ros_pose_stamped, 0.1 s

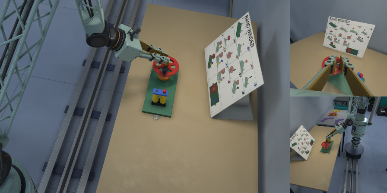R 804 298 191, 80 -17 -57, -22 -97 -1, 14. Base. Camera 194 -570 1331, 31 50 -80, 89 -45 7
pose: {position: {x: 0.8041, y: 0.2983, z: 0.1907}, orientation: {x: 0.881, y: -0.102, z: 0.460, w: 0.046}}
gripper: {position: 0.0135}
base: {forward: 0.0000, left: 0.0000, turn_left: 0.000}

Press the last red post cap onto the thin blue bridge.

pose: {position: {x: 0.7692, y: 0.2553, z: 0.1851}, orientation: {x: 0.880, y: -0.118, z: 0.456, w: 0.059}}
gripper: {position: 0.0008}
base: {forward: -0.0001, left: 0.0000, turn_left: 0.000}
